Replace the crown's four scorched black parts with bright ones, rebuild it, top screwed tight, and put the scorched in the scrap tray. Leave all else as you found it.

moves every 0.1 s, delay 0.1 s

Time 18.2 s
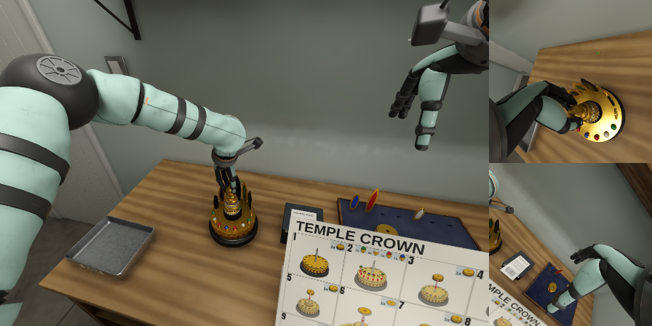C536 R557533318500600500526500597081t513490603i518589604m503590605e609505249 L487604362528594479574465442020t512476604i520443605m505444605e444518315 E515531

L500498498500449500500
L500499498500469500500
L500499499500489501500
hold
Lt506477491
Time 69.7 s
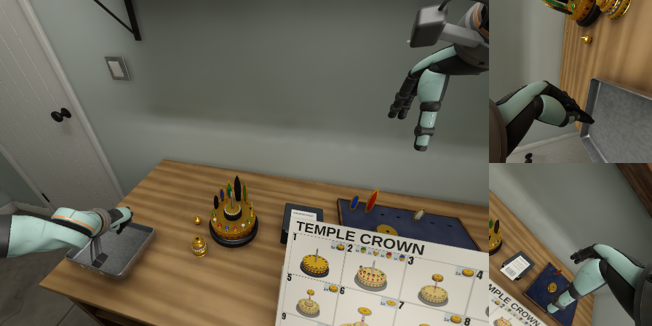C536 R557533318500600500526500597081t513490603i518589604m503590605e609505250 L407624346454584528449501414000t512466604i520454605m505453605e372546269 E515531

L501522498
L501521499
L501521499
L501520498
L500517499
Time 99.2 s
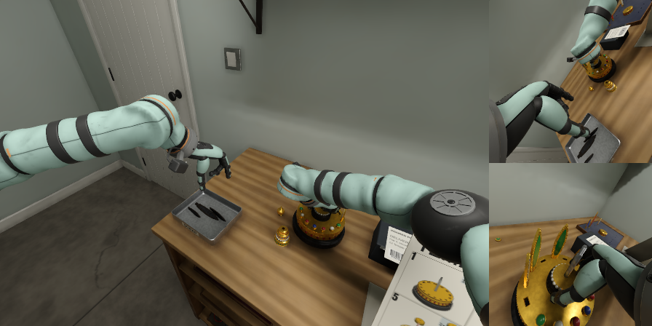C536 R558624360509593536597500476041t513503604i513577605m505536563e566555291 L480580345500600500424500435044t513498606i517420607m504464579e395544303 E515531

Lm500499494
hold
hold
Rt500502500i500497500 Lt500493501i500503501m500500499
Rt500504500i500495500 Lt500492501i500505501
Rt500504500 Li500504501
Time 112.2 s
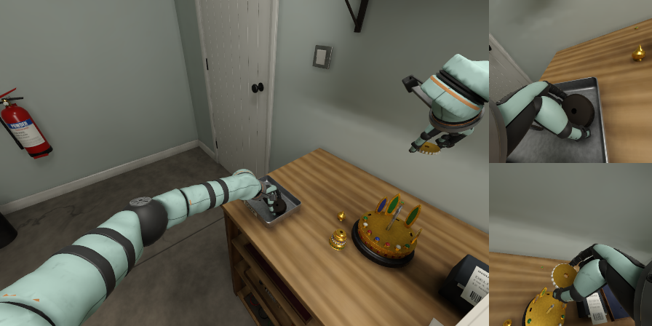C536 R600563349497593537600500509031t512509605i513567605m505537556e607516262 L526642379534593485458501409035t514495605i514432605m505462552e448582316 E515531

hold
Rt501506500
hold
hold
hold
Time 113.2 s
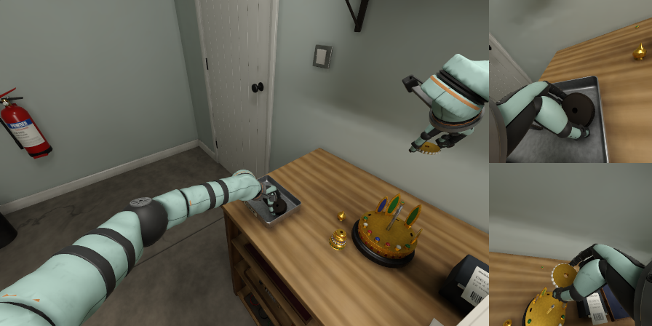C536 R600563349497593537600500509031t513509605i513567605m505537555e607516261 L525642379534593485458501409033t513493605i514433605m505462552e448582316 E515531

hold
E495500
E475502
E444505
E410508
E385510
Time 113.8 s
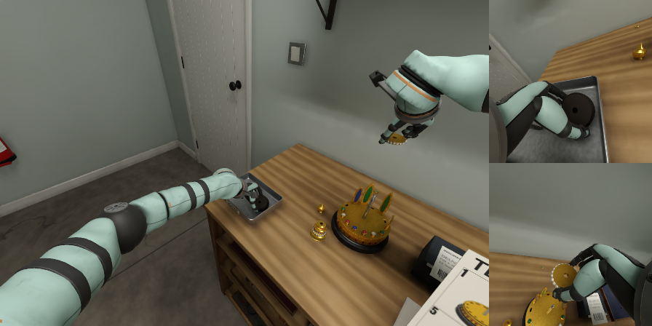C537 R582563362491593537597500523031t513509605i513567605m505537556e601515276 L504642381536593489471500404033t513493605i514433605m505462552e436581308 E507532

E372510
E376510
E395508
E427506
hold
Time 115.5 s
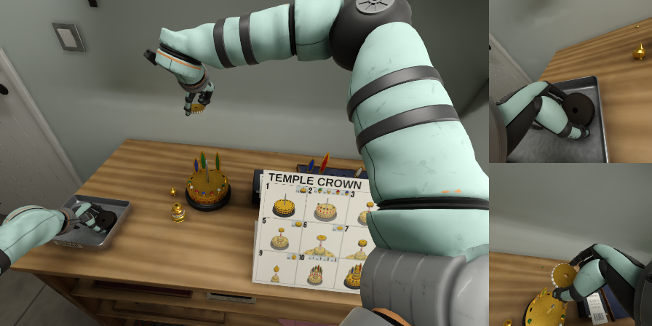C539 R471562383469593521557500582031t513509605i513567605m505537555e540507328 L400641345534593516542500409033t513493605i514433605m505462552e398580246 E465535

hold
hold
hold
R512504499500504500500 Lt499491499i500506500
R526510499500509500500 Lt500496500i500503500
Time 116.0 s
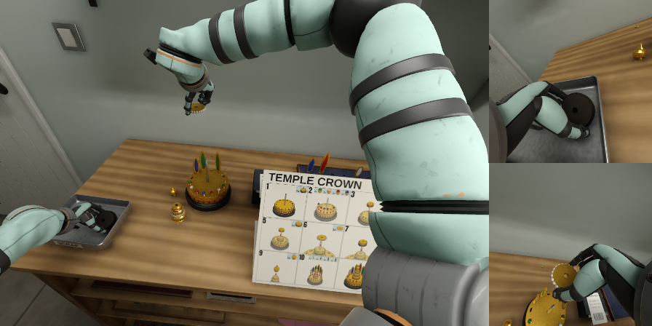C539 R472562383469593522558500581031t513509605i513567605m505537555e538502324 L400641345534593516542500409033t513493605i514434605m505462552e399580246 E465535

R538516498500513500500e518506506 L501498498t500501500i500499500
R547521498500517500500e525512509 L502496498
R552524498500518499500e526514509 L502487499t500502500i500499500
R553524498500519499500 L501475499t500502500i500498500
R553524498500519500500e525515506 L500464498t500504500i500496500e489480498
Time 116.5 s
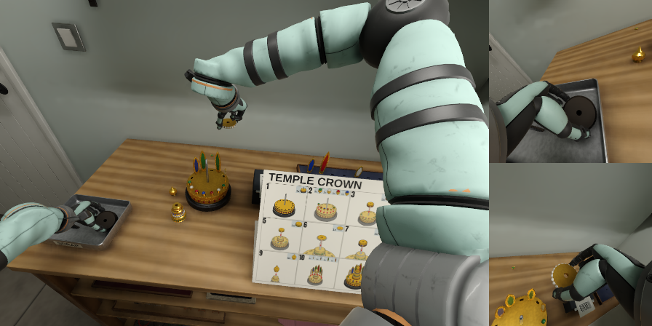C539 R496573383477593530579500562031t513509605i513567605m505537555e550506327 L401637345534593516542500409036t514495605i514432605m505462552e398579245 E465535

R553524497500519500500e526517506 L500458498t500507500i500489500m500501504e488476498
R553524498499519499500 L501453498t499505500i499490500m500501505
R552525498499519499500e522516503 L501452498t499502499m500500506
R552524498500519499500e524520503 L500460499m500500505
R552524498500519499500 L501472499m500500505
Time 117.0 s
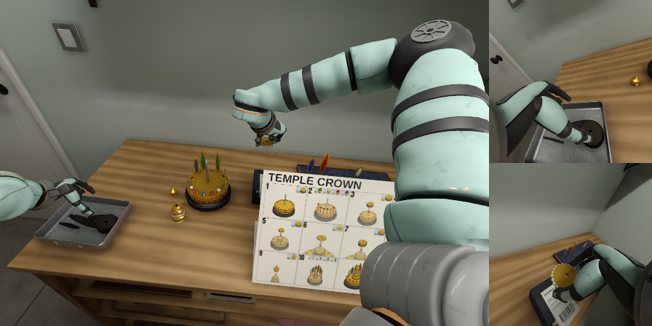C539 R528589383490593536597500526031t513509605i513567605m505537555e568516329 L400613345534593516542501409046t513501604i513421605m505463559e390565243 E465535

R552524499500519500500 L501485498
R552523499500519500500 L500495498
R551523498500518499500e520518498 Lm500500501
R551523498500518499500
R552523498500519500500
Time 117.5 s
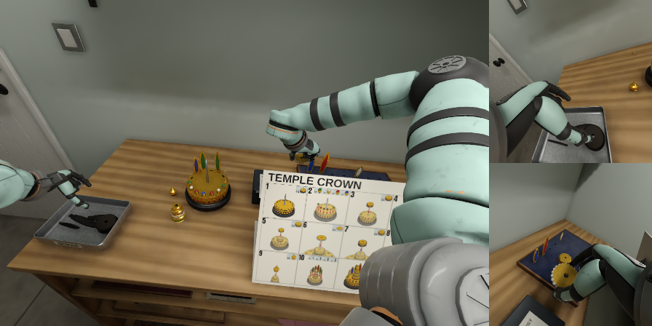C539 R558604382503593537600500490031t513509605i513567605m505537555e580525327 L401609345534593516542500409046t513501604i513420605m505463562e389563243 E465535

R551523498500519500500
R551523498500518499500e512519499
R551523499501518500500e510517499
R551523499501518500500
R548521498500517500500
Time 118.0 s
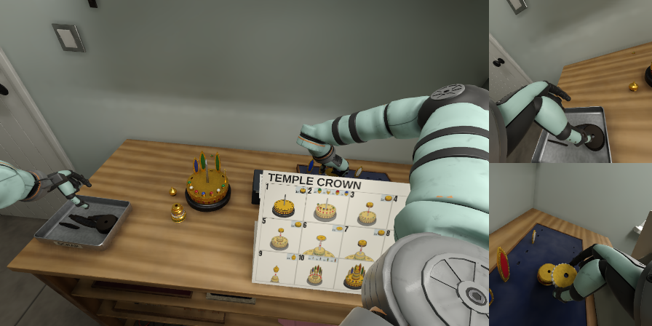C539 R587618382516593534590500456031t513509605i513567605m505537555e586534326 L400610345534593516542500409046t513501604i513420605m505463562e389563243 E465535

R538516498500514500500
R526510499501509499500
R513503498501505499500
R503499498
Rt501506499i500494499 L500498498
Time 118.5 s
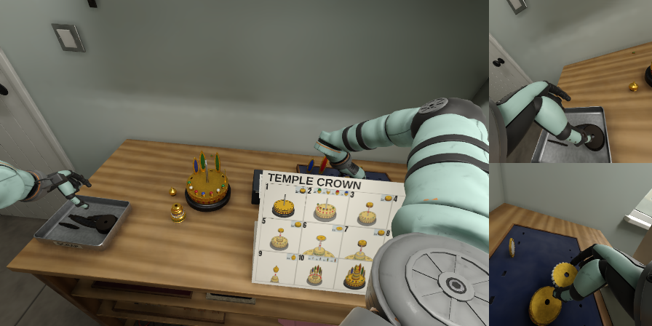C539 R600624382522593531582500442030t513510605i513567605m505537555e586538326 L400610345534593516542500409046t513501604i513420605m505463562e389563243 E465535

hold
hold
hold
R499498499
Rt500506500i500496500
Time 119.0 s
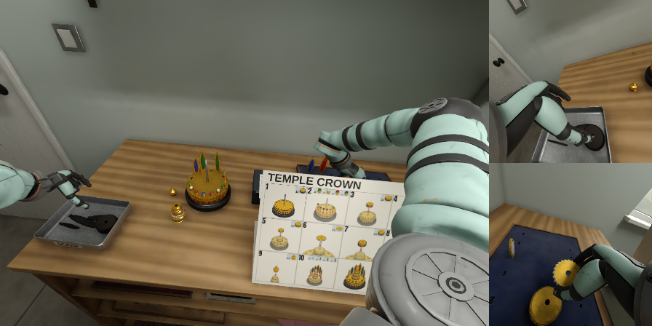C539 R600624382522593531582500442026t514512604i513563605m505537555e586538327 L400609345534593516542500409046t513501604i513420605m505463562e389563243 E465535

R499497498
Rt500506500
Ri501496500
hold
R496499503
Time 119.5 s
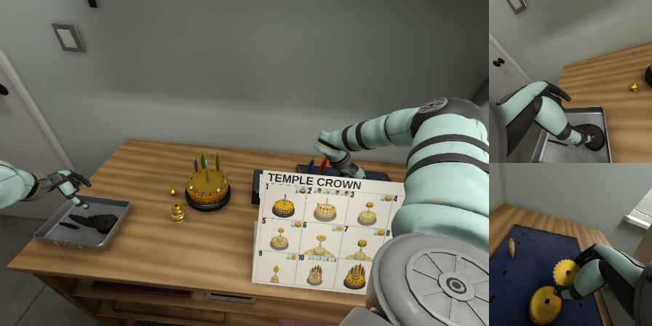C539 R600624382522593531582500442025t513513604i513563605m505537555e586538327 L400609345534593516542500409046t513501604i513420605m505463562e389563243 E465535

R489501510
R486507512500499500500
R489514509
R493517505
R497519501
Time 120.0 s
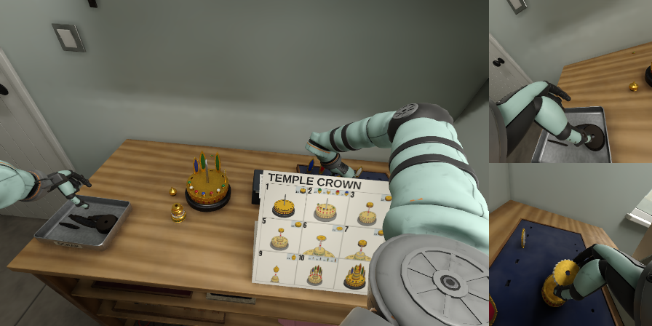C539 R595629387522593531582500443025t513513605i513563605m505537555e581542331 L400610345534593516542500409046t513501604i513420605m505463562e389563243 E465535

R500514498
R500505498
hold
hold
hold
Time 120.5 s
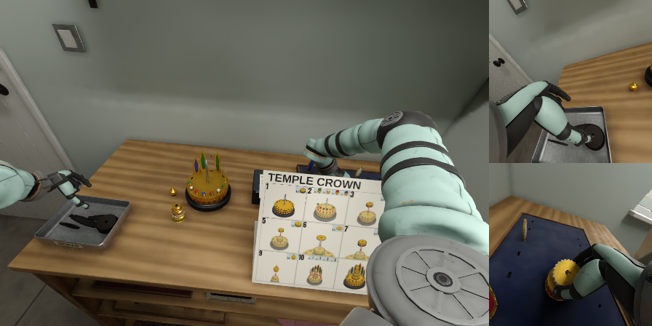C539 R594634388521593531582500443025t514512605i513563605m505537555e578547333 L401610345534593516542500409046t513501604i513420605m505463562e389563243 E465535

R500499499
hold
Rt499506499
hold
Rt499503500i500497500
Rt500501500i500499500
Rt500499500i500501500
Rt500499500i500502500
Rt500498500i500503500
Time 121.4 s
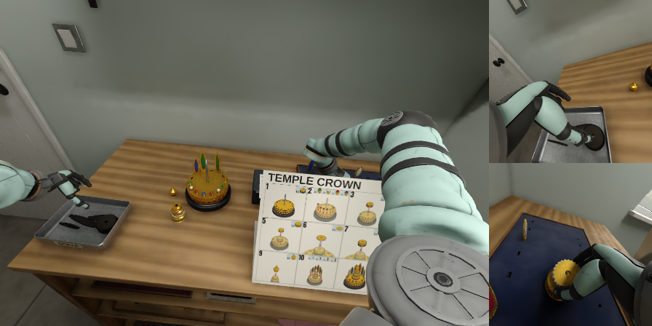C539 R594634388521593531582500443026t514512604i513563605m505537555e578547333 L401610345534593516542500409046t513501604i513420605m505463562e389563243 E465535

Rt500497500i500504500
Rt500492500i500510500m500500502
Rt500486500i500517500m500499504
Rt499486500m500500505
Rt499494500i499507500m500500504
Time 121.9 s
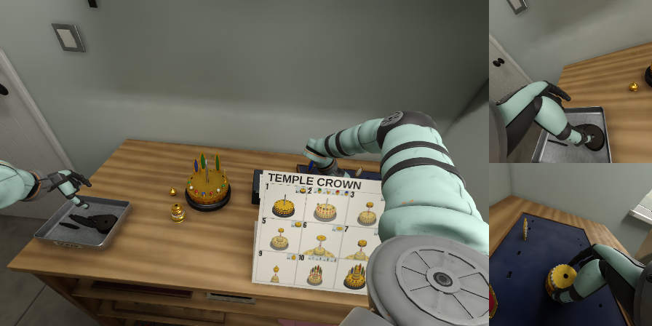C539 R594634388521593531582500443039t514504605i513574605m505537557e578547333 L400609345534593516542500409046t513501604i513420605m505463562e389563243 E465535

Rm500500503
hold
R500499499t500501500
R499503499
R498506499
R498506500
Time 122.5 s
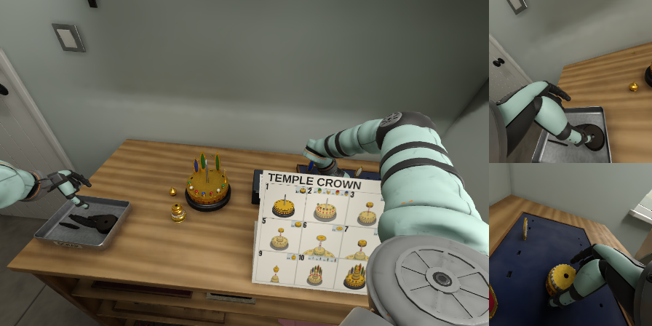C539 R594635388521593531582500443048t513498605i512581605m505537562e578547333 L400609345534593516542500409046t513501604i513420605m505463562e389563243 E465535

R499504499
hold
Rm500500501
R500499499
hold
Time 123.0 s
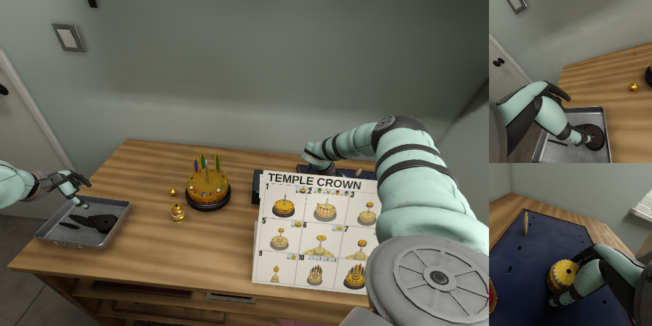C539 R594638388521593531582500443048t513498605i512581605m505537562e577549334 L400609345534593516542500409046t513501604i513420605m505463562e389563243 E465535

hold
Rt500503500i500496500
Rt500504500i500495500
hold
Rt500503500i500496500
Rt500503500i500495500
hold
Rt500503500i500495500
Ri500501500
Rt500502500i500501500
Rt500503500
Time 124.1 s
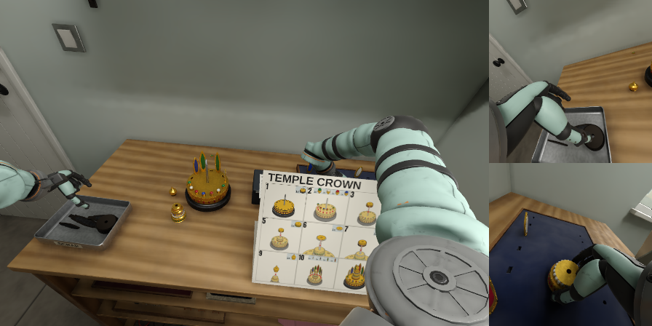C539 R594638388521593531582500443037t513506605i512574605m505537562e577549334 L401610345534593516542500409046t513501604i513420605m505463562e389563243 E465535

hold
Rt500499500i500499500
Rt500503500i500495500m500500499
Rt501507500i501490500m500500497
R500494499t501509500i501490500
R499482499t501509500i501490500m500500497
R492471498500499500500t500510499m500500497
R475465496500497500500
R458466495500495500500m500500497
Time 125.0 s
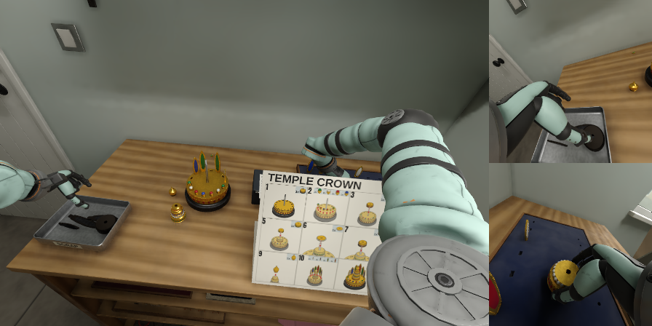C539 R591630388521593531583500444035t513507605i513571606m505537558e578542332 L400609345534593516542500409046t513501604i513420605m505463562e389563242 E465535

R448471495500494500500
R444476495500493500500
R442477495500493500500t501509500m500500498
R442477495499493500500
R443477495499493500500
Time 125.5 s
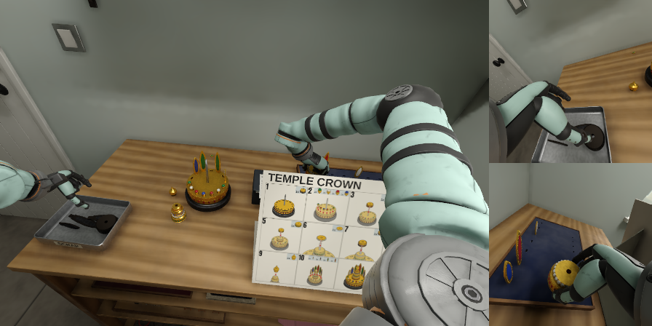C539 R565617386517593534589501454034t512507604i513571606m505537555e572535334 L400610345534593516542500409046t513501604i513420605m505463562e389563243 E465535

R443476494500493500500m500501498
R443476494500492500500
R442476494500492500500
R442476495500493500500
R443477495500493500500
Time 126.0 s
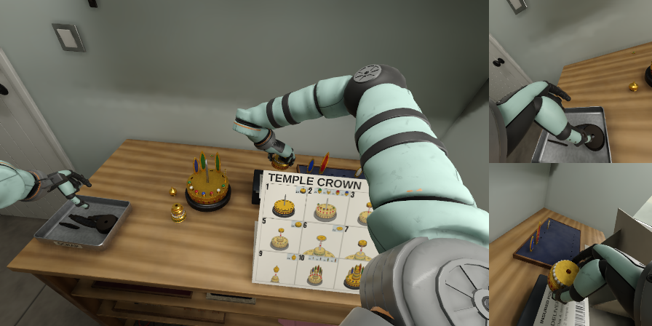C539 R533605384512593535595500467035t513507605i513571606m505538552e555529337 L401609345534593516542500409046t513501604i513420605m505463562e389563243 E465535

R444477494500493500500
R444477494500493501500
R444476495501492501500
R443476495501492500500
R444477494500492500500
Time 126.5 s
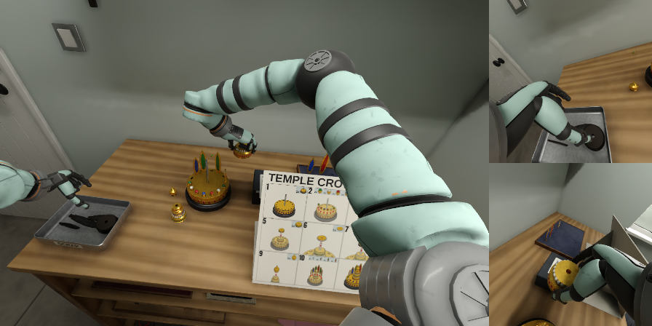C539 R498592382507593537598500482035t513507605i513571606m505538552e527524333 L401609345534593516542500409046t513501604i513420605m505463562e390563242 E465535

R448485494500493501500
R460503496501495501500
R475518497501496500500
R490525498
R499522499
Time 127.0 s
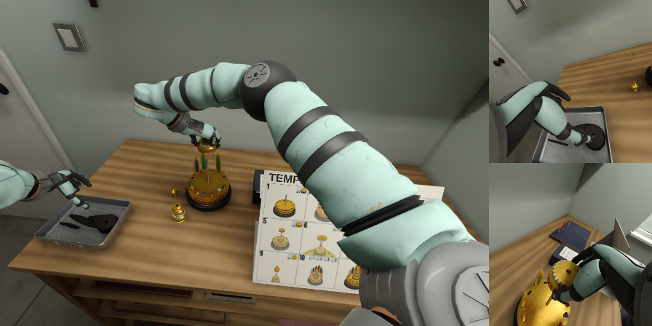C539 R476591381503593537600500492035t513507605i513571606m505538552e511529329 L401610345534593516542500409046t513501604i513420605m505463562e390563243 E465535

R502510500
R502501499
R502498498
hold
hold
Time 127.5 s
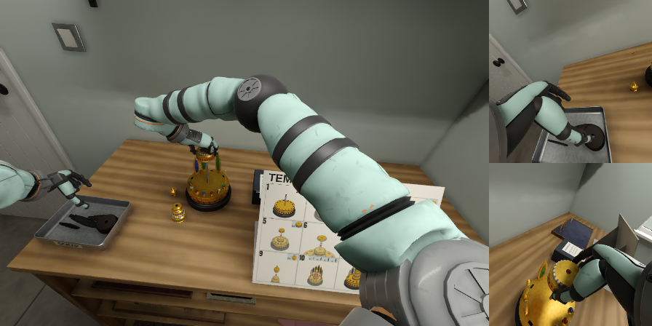C539 R475597381503593537600500492035t513507605i513571606m505538552e510533329 L401609345534593516542500409046t513501604i513420605m505463562e390563242 E465535

hold
hold
R503498499
hold
hold
R502504498
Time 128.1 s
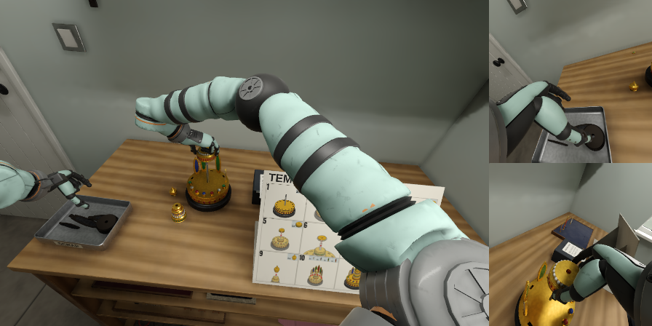C539 R476597381503593537600500492035t513507605i513571606m505538552e510533329 L401610345534593516542500409046t513501604i513420605m505463562e390563243 E465535

R502510498
R501511499
R501510499t502510499i500491499
R501510498
R501510498
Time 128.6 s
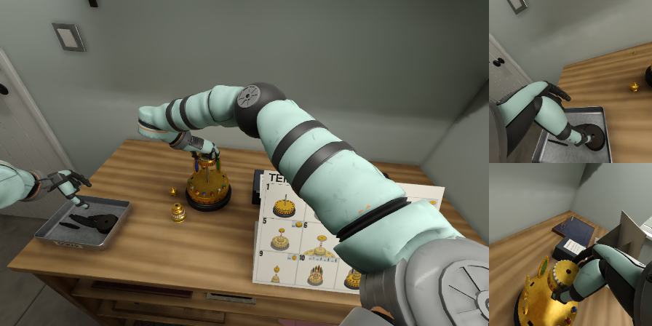C539 R476604381503593537600500492035t514507604i512571605m505538552e510537330 L401610345534593516542500409046t513501604i513420605m505463562e390563242 E465535

R501510498
R501511499
R501517499
R502524499
R502528499t500509500
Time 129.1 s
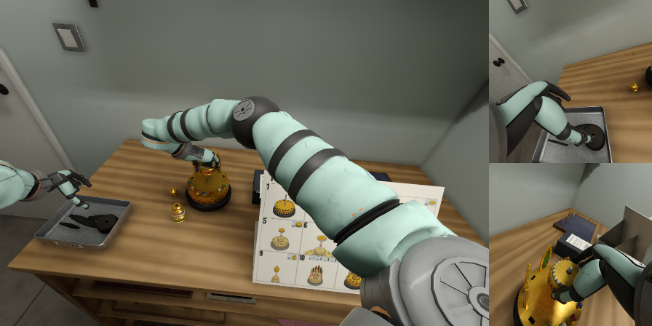C539 R476612381503593537600500492035t514507604i512571605m505538552e509542330 L401609345534593516542500409046t513501604i513420605m505463562e390563243 E465535

R501528499
R501522498
R502515498
R501507498
hold
